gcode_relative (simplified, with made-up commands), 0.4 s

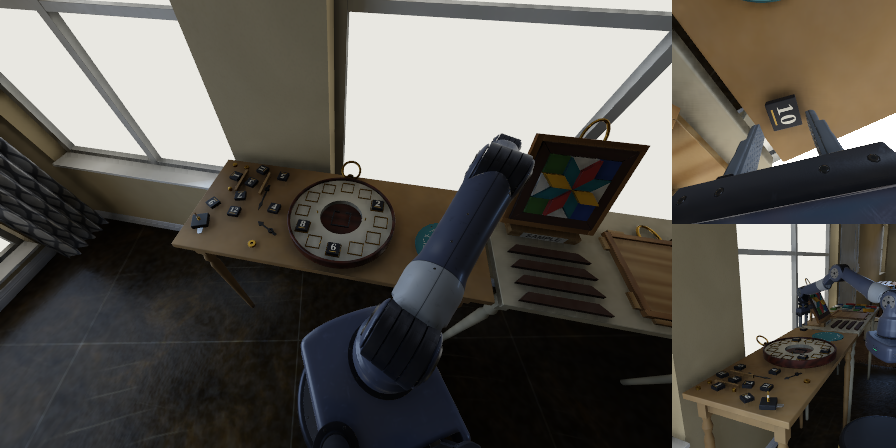R 443 -532 42, 0 0 -100, 67 74 0, 54. Base. Camera 10 130 734, 56 -18 -81, -30 -95 0

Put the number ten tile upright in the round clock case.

G91 G1 X-1.8 Y2.9 Z-22.0 A0.0 B0.0 C-0.6 S53.7
